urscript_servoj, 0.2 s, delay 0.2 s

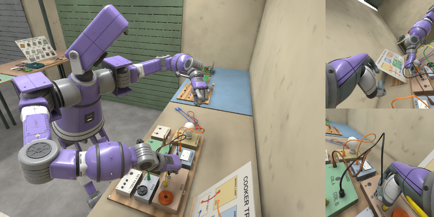R joints 111 21 -97 86 98 -37 2, 511 104 75, -21 21 -96, 50 86 8, 0, tips 17 35 107, 19 52 109, 6 45 63, -10 43 56. L joints 113 94 -72 114 121 -41 -30, 487 307 291, 37 -27 -89, -67 58 -46, 13, tips 17 -27 107, 17 -67 108, 6 -43 74, -10 -40 66. Torso joints 401. Base. Camera 868 -306 694, -60 62 -50, 71 70 1
servoj([1.9338, 0.3703, -1.6992, 1.5004, 1.7167, -0.6440, 0.0433]) # right
rq_move(255) # right
set_thumb([0.017, 0.035, 0.107]) # right
set_index([0.019, 0.052, 0.109]) # right
set_middle([0.006, 0.045, 0.063]) # right
set_ring([-0.010, 0.043, 0.056]) # right
servoj([1.9637, 1.6337, -1.2492, 1.9865, 2.1139, -0.7136, -0.5264]) # left
rq_move(219) # left
set_thumb([0.017, -0.027, 0.107]) # left
set_index([0.017, -0.067, 0.108]) # left
set_middle([0.006, -0.043, 0.074]) # left
set_ring([-0.010, -0.040, 0.066]) # left
set_torso([0.401])
set_base([0.000, 0.000, 0.0000])

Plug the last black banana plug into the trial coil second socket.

servoj([1.9228, 0.3675, -1.7002, 1.4927, 1.7134, -0.6395, 0.0360]) # right
set_thumb([0.018, 0.046, 0.101]) # right
set_index([0.021, 0.041, 0.101]) # right
set_ring([-0.010, 0.043, 0.055]) # right
set_index([0.017, -0.067, 0.107]) # left
set_middle([0.006, -0.043, 0.075]) # left
set_base([0.000, 0.000, 0.0001])
